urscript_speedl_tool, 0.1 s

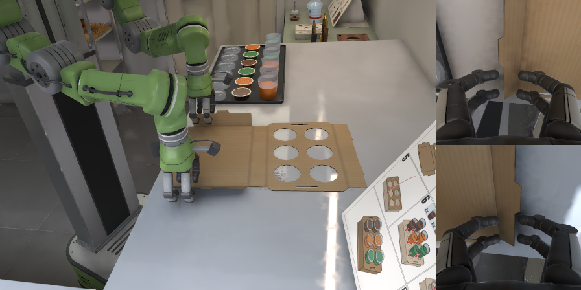R -122 535 614, 1 100 9, -12 9 -99, 29, tips 18 -22 130, 18 23 131, -18 22 131, -18 -22 131. L -88 528 913, 1 100 5, -12 5 -99, 28, tips 18 22 131, 18 -22 131, -18 -22 131, -18 22 131. Base. Camera 545, -5 56 82, 100 9 0

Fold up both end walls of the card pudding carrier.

speedl(in_tool([-0.001, 0.003, 0.020, -0.09, -0.01, 0.00]), a=5) # right
rq_move(197) # right
set_thumb([0.000, 0.000, 0.000]) # right
set_index([0.000, 0.000, 0.000]) # right
set_middle([0.000, 0.000, 0.000]) # right
set_ring([0.000, 0.000, 0.000]) # right
speedl(in_tool([0.003, 0.003, 0.008, 0.00, 0.00, 0.00]), a=5) # left
rq_move(198) # left
set_thumb([0.000, 0.000, 0.000]) # left
set_index([0.000, 0.000, 0.000]) # left
set_middle([0.000, 0.000, 0.000]) # left
set_ring([0.000, 0.000, 0.000]) # left
set_base([0.000, 0.000, 0.00])
